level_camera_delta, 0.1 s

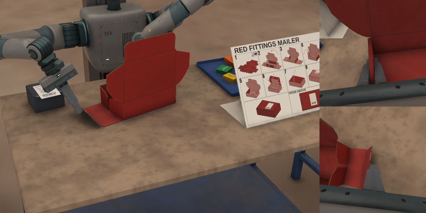R -292 859 1504, 46 88 -9, -77 34 -54, 0. L 42 895 1698, 44 64 -62, -81 -1 -58, 10. Base. Camera 917, 0 49 87, 100 -1 0

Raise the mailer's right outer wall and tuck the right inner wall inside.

R525506517508500490501 L504507497495499495498 B500500500
